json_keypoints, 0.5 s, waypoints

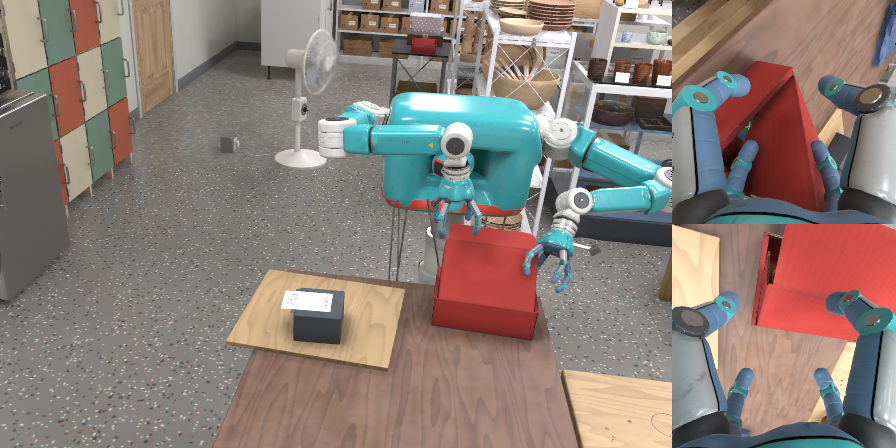R 427 -30 248, -2 11 -99, 62 78 8, 92, tips 0 -53 123, 52 0 123, 0 52 123, -53 0 123. L 459 194 132, 62 -34 -71, 79 29 55, 77, tips 0 45 123, 45 0 123, 0 -45 123, -46 0 123. Base. Camera 1861 -228 940, -89 -6 -45, -8 100 4
{"right": {"points": [429.8, -43.9, 367.4, 392.6, -74.0, 243.9, 461.5, 13.8, 252.4], "thumb": [0.0, -53.0, 123.4], "index": [52.0, 0.0, 123.3], "middle": [0.0, 52.4, 123.2], "ring": [-52.6, 0.0, 123.1]}, "left": {"points": [384.5, 234.3, 217.4, 496.7, 207.7, 158.8, 420.7, 179.3, 106.0], "thumb": [0.0, 45.1, 123.2], "index": [44.9, 0.0, 123.1], "middle": [0.0, -45.1, 123.0], "ring": [-45.9, 0.0, 123.5]}, "base": [0.0, 0.0, 0.000]}

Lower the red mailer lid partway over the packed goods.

{"right": {"points": [460.6, 50.0, 334.8, 369.6, 19.7, 243.4, 447.2, 94.3, 210.6], "thumb": [0.0, -53.1, 123.4], "index": [52.4, 0.0, 123.3], "middle": [0.0, 53.0, 123.1], "ring": [-52.3, 0.0, 123.0]}, "left": {"points": [384.9, 234.2, 217.1, 497.5, 208.0, 158.6, 420.6, 179.4, 105.2], "thumb": [0.0, 45.2, 123.2], "middle": [0.0, -45.1, 123.7], "ring": [-41.9, 0.0, 122.5]}, "base": [-0.8, 0.0, 0.001]}
